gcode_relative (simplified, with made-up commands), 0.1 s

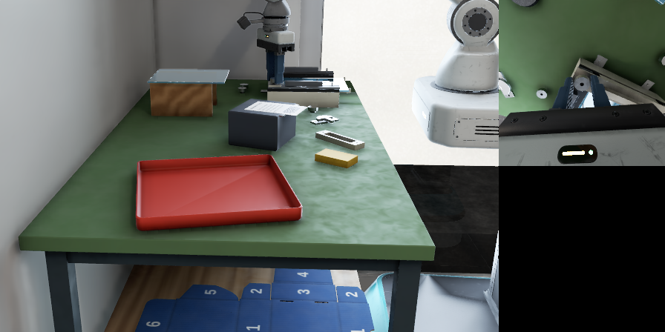R 527 -46 75, -1 0 -100, 56 -83 0, 28. Base. Camera 428 1509 402, 10 -93 -34, -99 -11 0

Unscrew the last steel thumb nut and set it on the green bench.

G91 G1 X0.0 Y0.0 Z0.0 A0.0 B0.0 C-6.4 S16.7
